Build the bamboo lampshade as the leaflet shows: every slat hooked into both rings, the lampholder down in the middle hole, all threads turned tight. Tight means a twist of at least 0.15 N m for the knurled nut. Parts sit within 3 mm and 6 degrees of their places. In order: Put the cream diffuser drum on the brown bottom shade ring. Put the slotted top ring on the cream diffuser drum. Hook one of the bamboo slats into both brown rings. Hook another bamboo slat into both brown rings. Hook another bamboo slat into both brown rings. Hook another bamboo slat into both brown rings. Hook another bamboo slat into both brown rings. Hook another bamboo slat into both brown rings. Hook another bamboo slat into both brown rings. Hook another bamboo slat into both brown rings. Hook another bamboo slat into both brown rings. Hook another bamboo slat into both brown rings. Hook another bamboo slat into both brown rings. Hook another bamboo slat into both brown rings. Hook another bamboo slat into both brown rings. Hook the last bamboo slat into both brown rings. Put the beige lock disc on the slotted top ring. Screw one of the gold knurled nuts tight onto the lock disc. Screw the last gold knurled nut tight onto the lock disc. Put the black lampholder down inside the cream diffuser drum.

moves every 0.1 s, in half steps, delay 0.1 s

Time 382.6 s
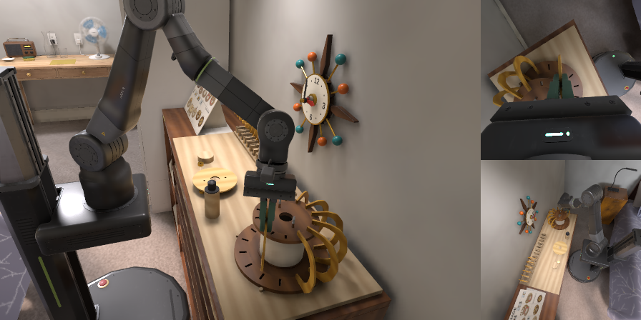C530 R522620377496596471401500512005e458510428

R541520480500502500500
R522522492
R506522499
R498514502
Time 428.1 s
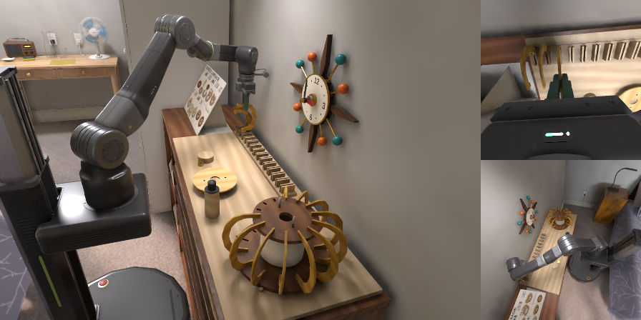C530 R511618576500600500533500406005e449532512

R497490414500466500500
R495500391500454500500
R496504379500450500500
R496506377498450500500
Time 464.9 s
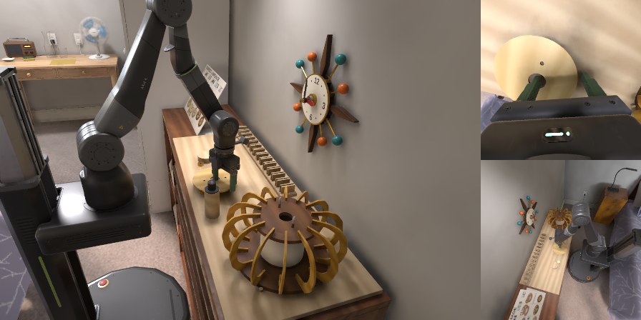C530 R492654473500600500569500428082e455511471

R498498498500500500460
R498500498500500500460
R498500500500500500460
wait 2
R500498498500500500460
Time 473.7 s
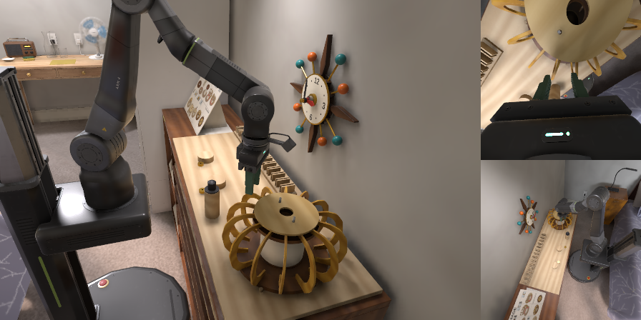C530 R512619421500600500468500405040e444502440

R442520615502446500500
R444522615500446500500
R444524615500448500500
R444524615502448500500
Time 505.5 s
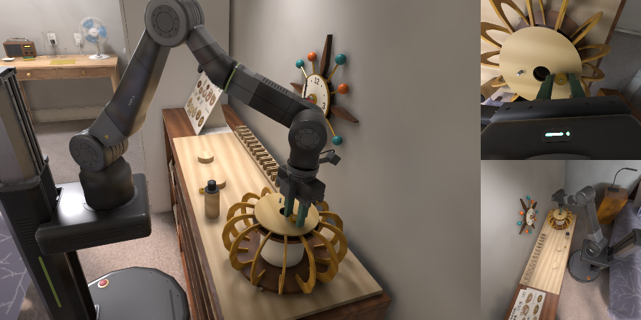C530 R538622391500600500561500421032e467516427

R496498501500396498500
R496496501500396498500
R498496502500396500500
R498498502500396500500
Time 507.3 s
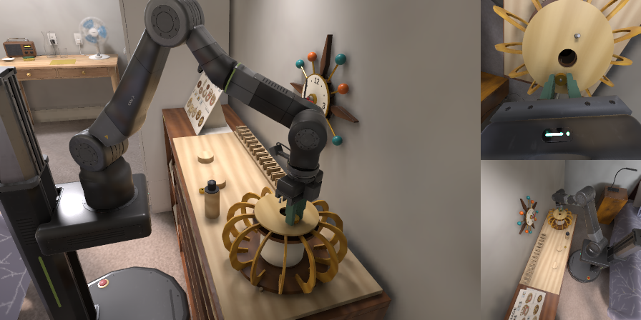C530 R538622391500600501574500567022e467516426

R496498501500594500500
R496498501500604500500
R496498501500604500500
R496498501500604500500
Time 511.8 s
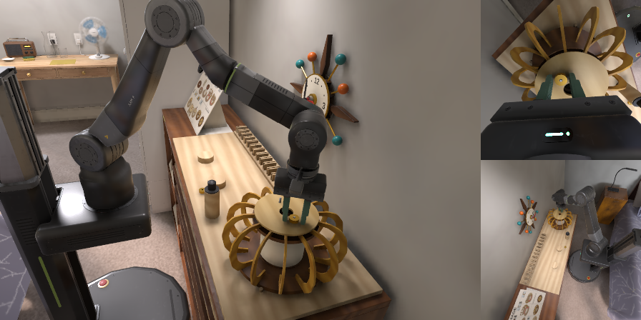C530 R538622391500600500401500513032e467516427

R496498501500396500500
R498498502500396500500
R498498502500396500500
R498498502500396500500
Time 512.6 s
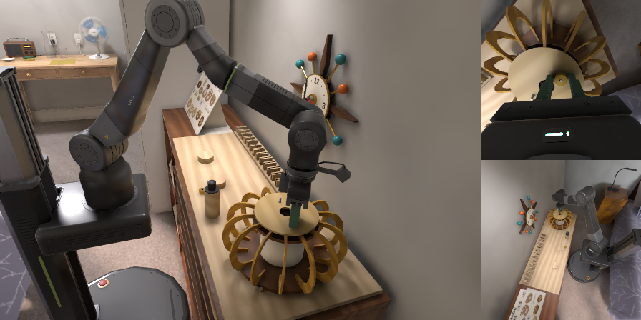C530 R538622391500600500487500401032e467516426

R498498502500396500500
R498498502498394500500
R498498502498394500500
R498498502500396500500
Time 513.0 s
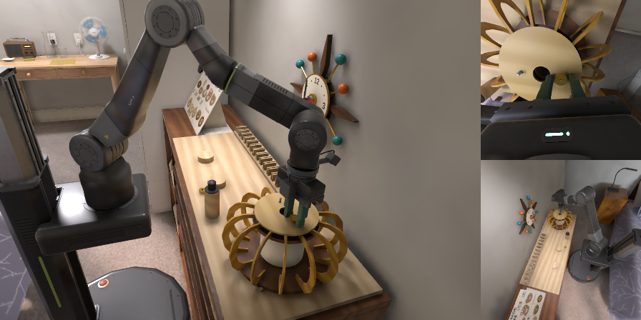C530 R538622391500600500561500421032e467516427

R498498502500396500500
R498498502500396498500
R498498502500396498500
R496498501500396500500
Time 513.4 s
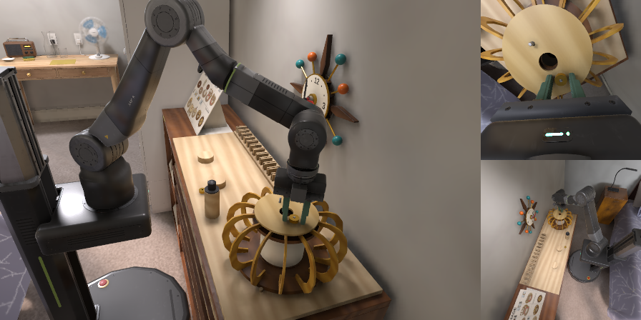C530 R538622391500600500599500487032e467516427

R498498502500396500500
R498498502500396500500
R498498502500420500500
R498498502500460500500
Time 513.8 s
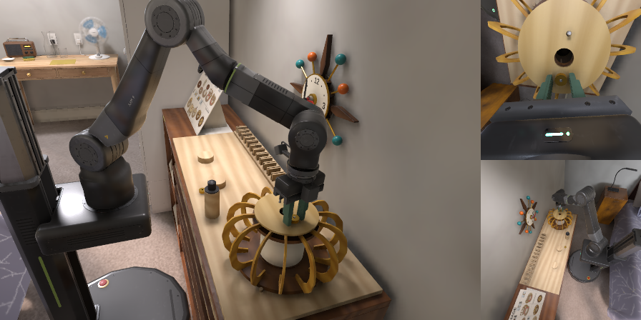C530 R538622391500600500577500563032e467516427

hold
hold
R496498501500502498468
hold
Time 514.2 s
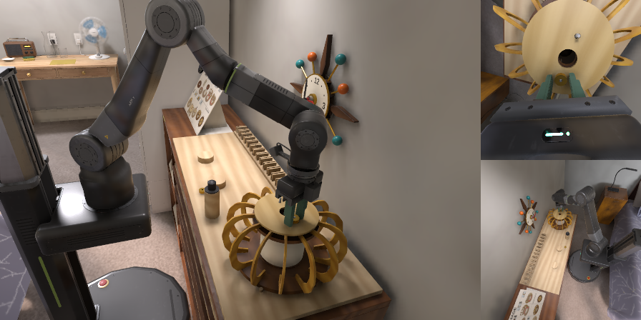C530 R538622391500600500574500567032e467516427

hold
hold
hold
hold
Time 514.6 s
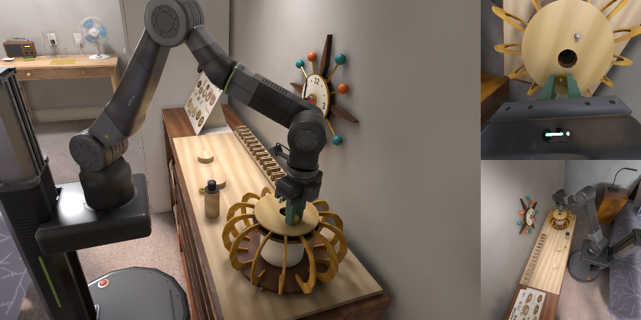C530 R538622391500600500575499567023e467516427

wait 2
R498496502500524500500
R498496502500566502500
R498496502500596502500
R498498500500606500500
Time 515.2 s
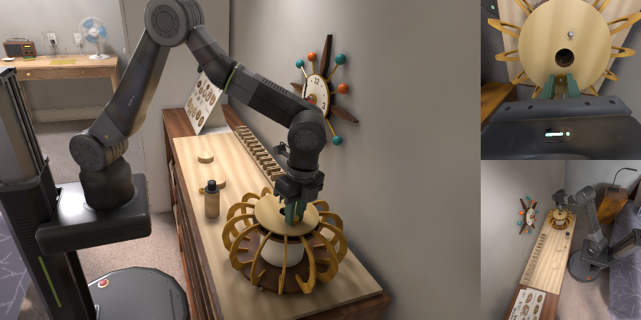C530 R538622391500600500588500548022e467516427

R496498499500608500500
R496498499500608500500
R496498501500606502500
R496498501500606502500
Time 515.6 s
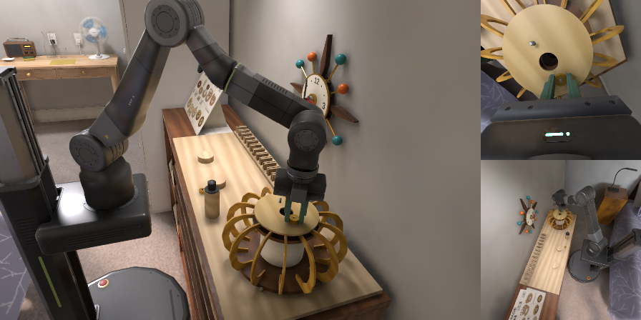C530 R538622391500600500595500470022e467516426

R496498501500608502500
R496498501500608502500
R496498501500606502500
R496498501500606500500
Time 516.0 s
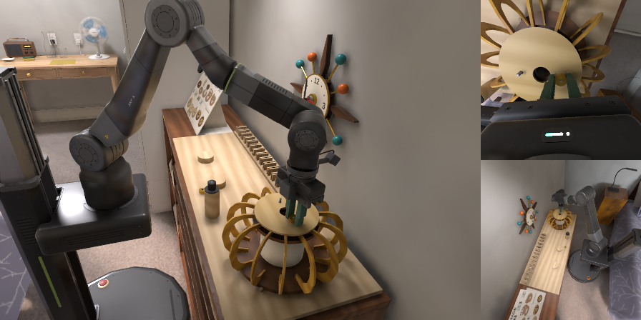C530 R538622391500600500544500410022e467516427

R496498501500608500500
R496498501500608500500
R496498501500608500500
R496498501502608500500
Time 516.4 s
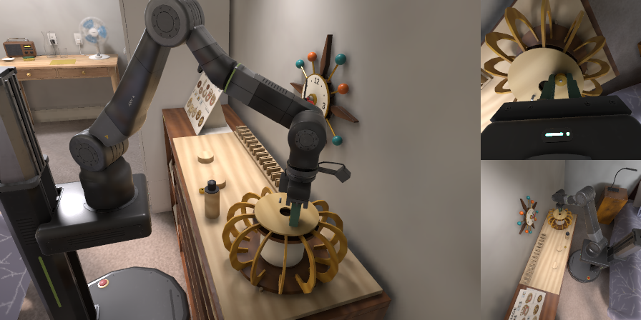C530 R538622391500600500466500406022e467516427

R496498501502606500500
R496498501500606500500
R496498501500608500500
R495498503500608500500
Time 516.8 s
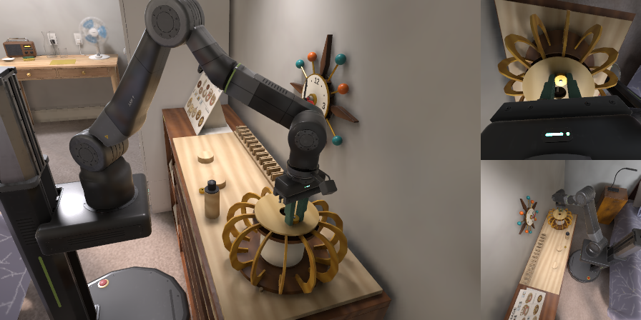C530 R538622391500600500409500459022e467516427

R495498503500608500500
R495498503500608500500
R498498502500608500500
R498498502500608500500
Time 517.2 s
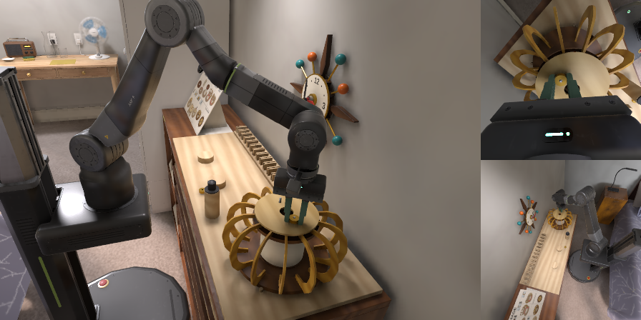C530 R538623391500600500411500546022e467516427

R498498502500608500500
R498498502500610500500
R498498502500586500500
R498498502500544500500
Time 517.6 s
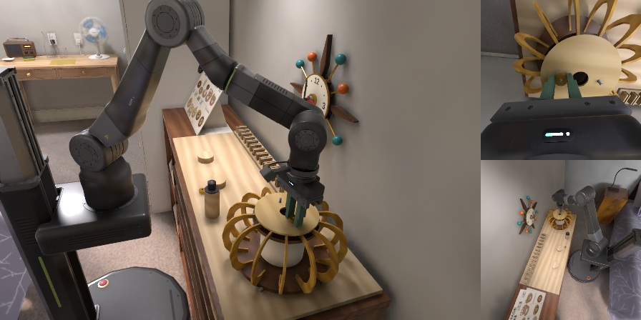C530 R538623391500600500462500592024e467516427

hold
hold
R498498502500500498510
R498498502500500498508
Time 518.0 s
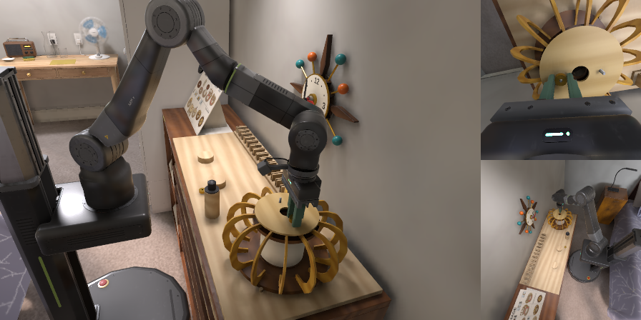C530 R538623391500600500480500598024e467516426

hold
hold
R496498501500494500500
R496498501500456500500
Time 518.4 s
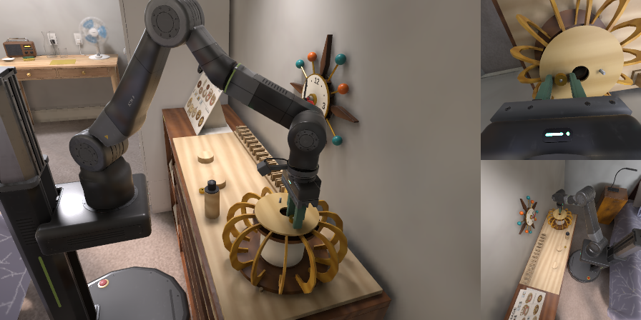C530 R538623391500600500480500598034e467516426

R498498502500418500500
R498496502500400500500
R498496502500396500500
R498498502500396500500
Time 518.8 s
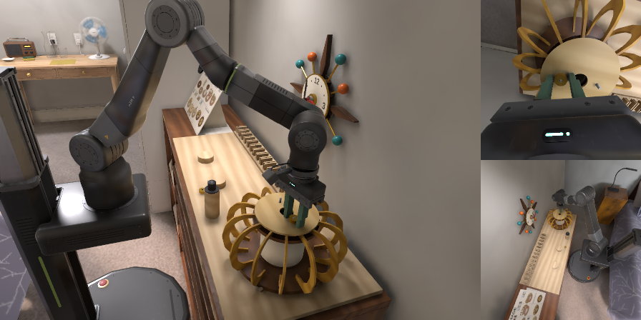C530 R538623391500600500435500576032e467516426

R498498502500396498500
R498498502500396498500
R496496501500396500500
R498498502500394500500
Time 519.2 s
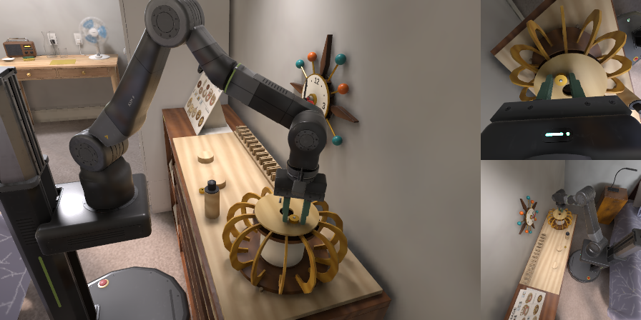C530 R538622391500600500400500507032e467516426

R498498502500394500500
R498498502500396500500
R498496502500404500500
R498498502500440498500
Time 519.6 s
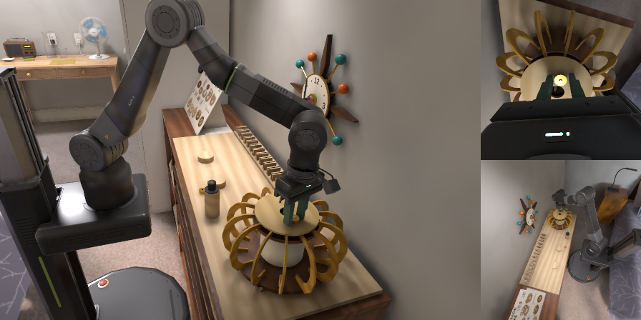C530 R538622391500600500431500428032e467516426

R496498501500478498500
hold
R498496502498500500468
hold
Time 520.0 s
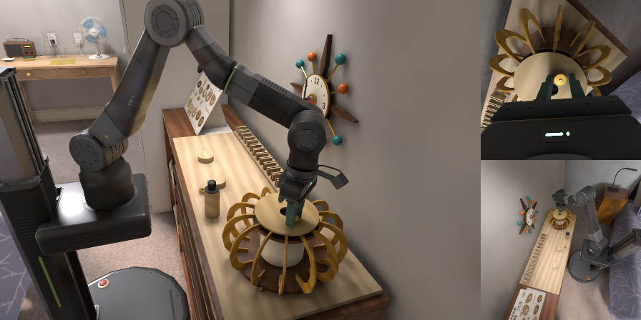C530 R538622391500600501445501416032e467516426

hold
hold
hold
hold
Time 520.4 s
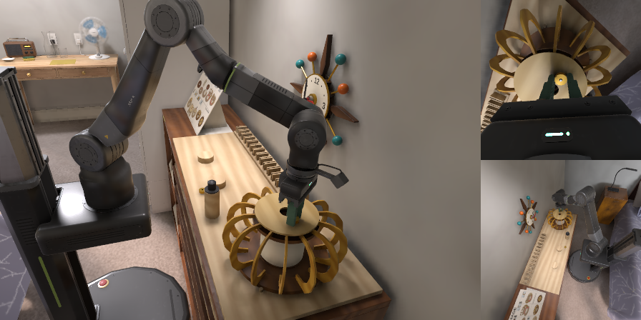C530 R538622391500600500445500416024e467516427

R498498502500508500500
R498498502500544500500
R498498502500576500500
R496498501500558500500
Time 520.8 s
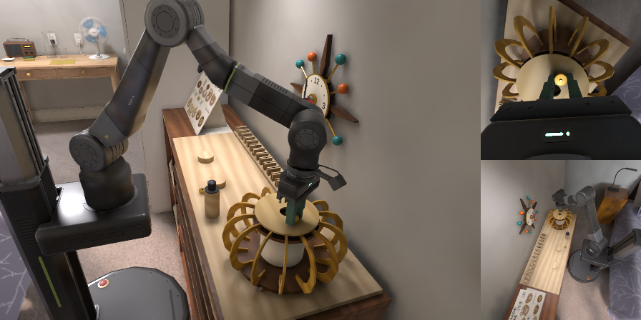C530 R538622391500600500423500436024e467516427

R496498501500522500500
hold
hold
R498498502500544500500
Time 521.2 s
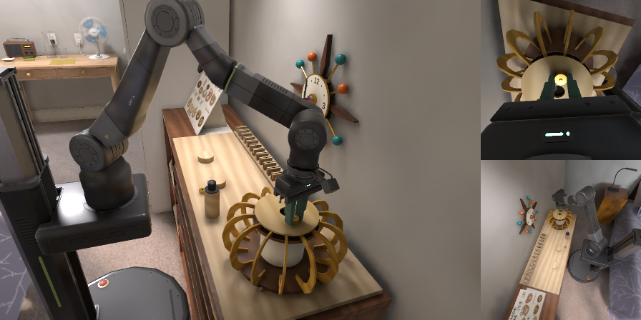C530 R538622391500600500417500444022e467516427

R498498502500580500500
R498498500500562500500
hold
hold
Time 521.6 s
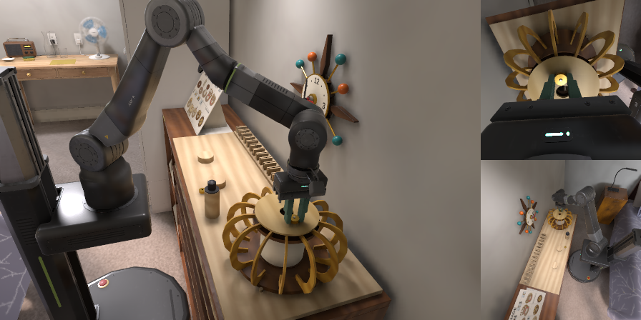C530 R538622391500600500402500479023e467516427

hold
R496498501500524500500
R496498501500544500500
R496498501500534500500
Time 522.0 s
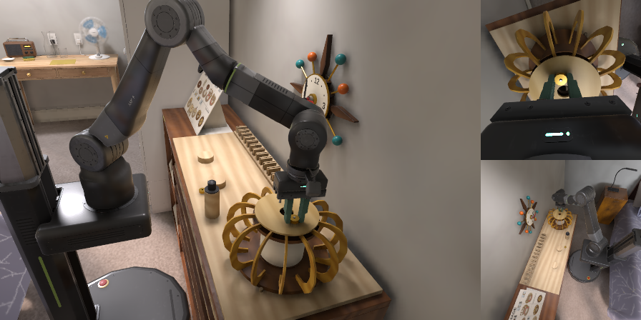C530 R538622391500600500401500490024e467516427

hold
hold
R496498501500500500512
hold
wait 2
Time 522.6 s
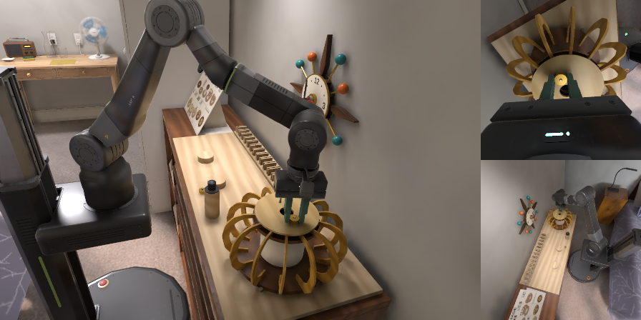C530 R538622391500600501400500500024e467516427

hold
hold
R500496502
R500478502
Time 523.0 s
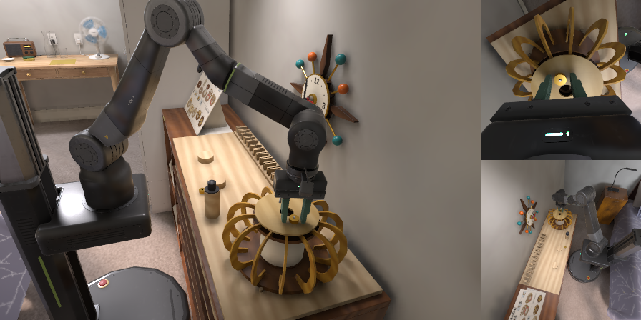C530 R538622391500600501400500500036e467516426

R495460503498500500504
R488452510498494500500
R479454524500482500500
R460466549500462500500
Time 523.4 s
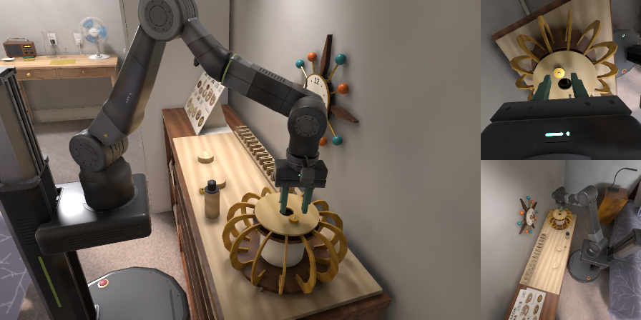C530 R537614392500600500400500496040e463513428

R438476573500444500500
R423482590500432500500
R417488597500424500500
R415496599500422500500
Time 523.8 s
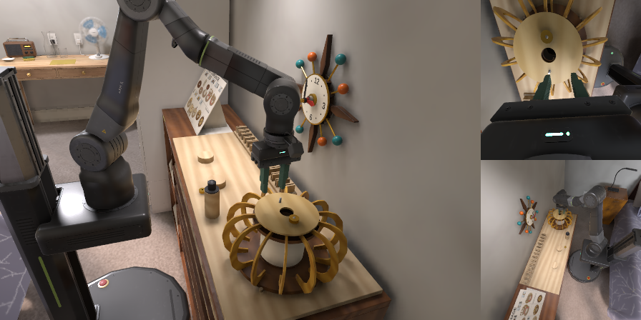C530 R523610408500600500411500454040e450505435

R415504599502422500500
R415512599502422502500
R417522599500424502500
R419532598500426500500
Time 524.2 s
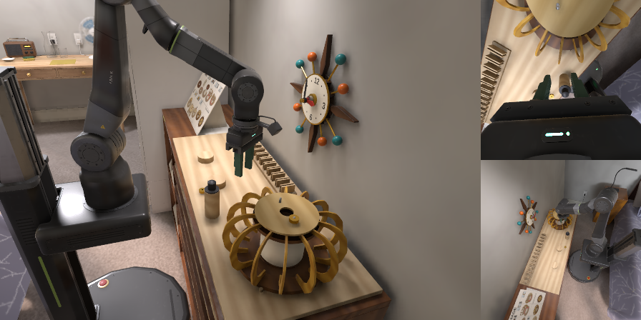C530 R503612433500600499458499409040e430497445

R420540594502426500500
R421550590502428500500
R423558587502432500500
R428568581502436500500
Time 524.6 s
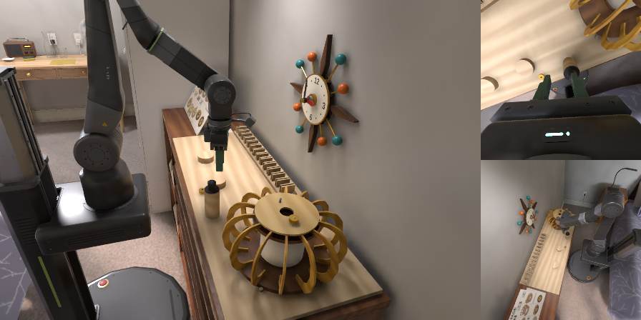C530 R488621450501600500505500400040e424496448

R434576576500438502500
R441576568500446502500
R452572556502458500500
R471568535502474500500
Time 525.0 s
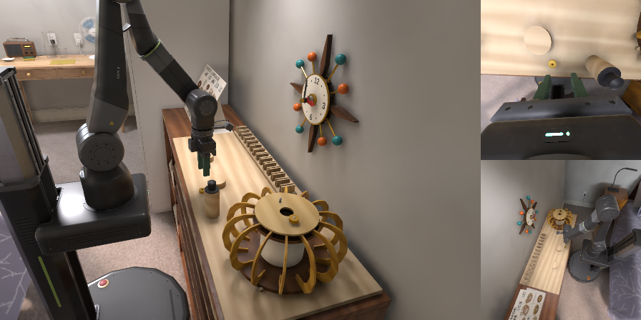C530 R473639467500600499550499413040e430499460

R486562518502486500500
R494548507
R498534502
R498516500
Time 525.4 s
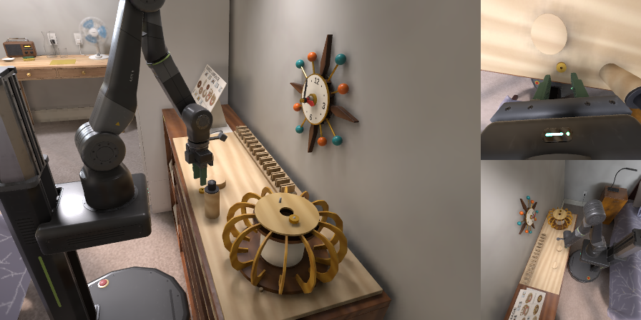C530 R471650469500600500555500417040e441504468

R498504500
hold
R500500500
hold
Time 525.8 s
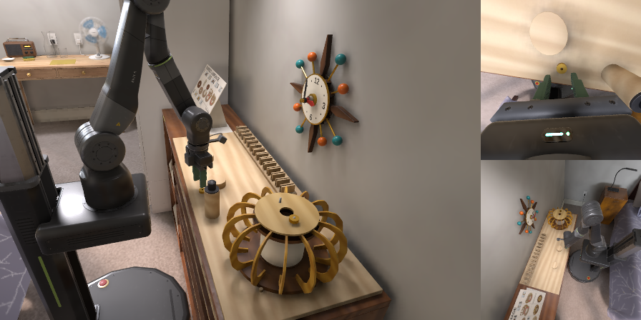C530 R471650469500600500555500417040e441504469

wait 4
R500500498
hold
R500500498
hold
hold
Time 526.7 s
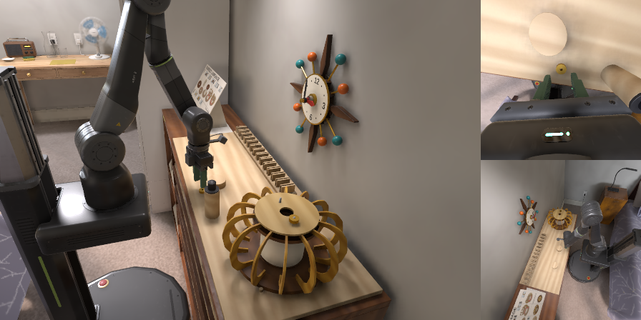C530 R471650469500600500555500417040e442504469

R504512501
R508524502
R508534502
R504538501
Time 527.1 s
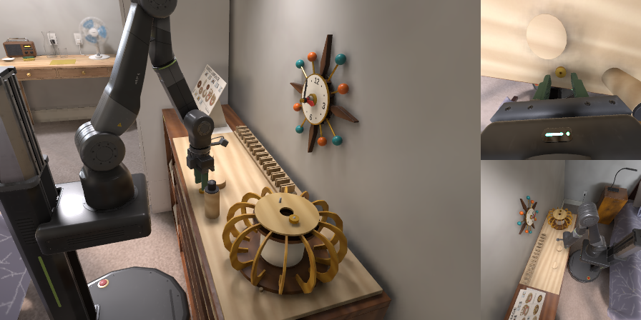C530 R473654469500600500555500417040e445506471

R502532500
R500520500
hold
hold
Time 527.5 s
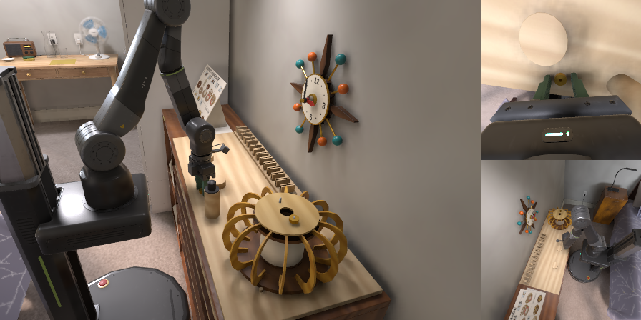C530 R473660469500600500555500417040e452511475

hold
R498500500500500500460
hold
hold
hold
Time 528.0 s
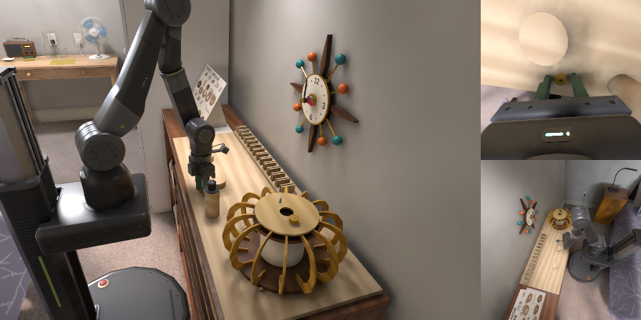C530 R473660470500600500555500417037e453511476

hold
hold
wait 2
R500480500
R500462498500498500500
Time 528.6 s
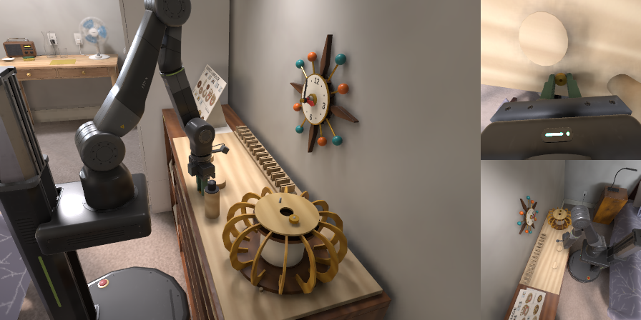C530 R473660470500600500555500417022e453511476

R508450489500490500500
R520444482500480500500
R541438468500462500500
R557434452500446500500
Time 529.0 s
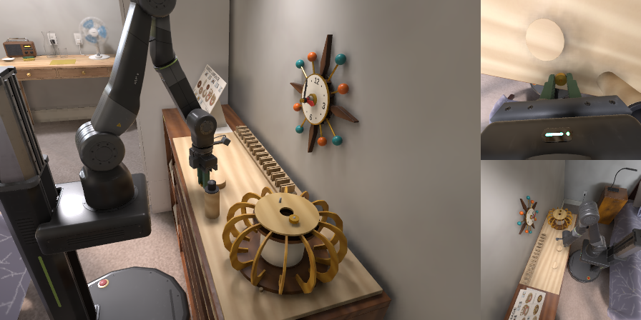C530 R476649467500600500564500423022e441503464

R569432441500434500500
R572430435498428500500
R573434433498426500500
R573438431498426498500
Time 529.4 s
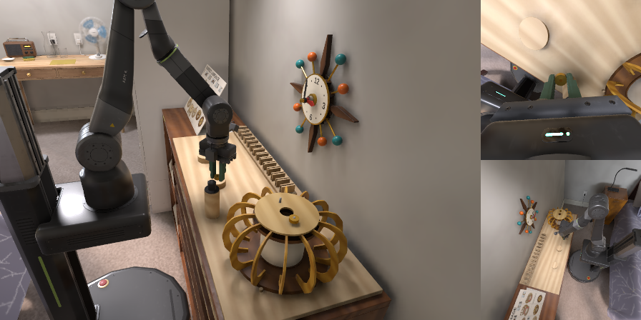C530 R491634454500600501593500464022e437500453

R573442429498426498500
R572446427498424500500
R570452426498424500500
R568458426500426500500
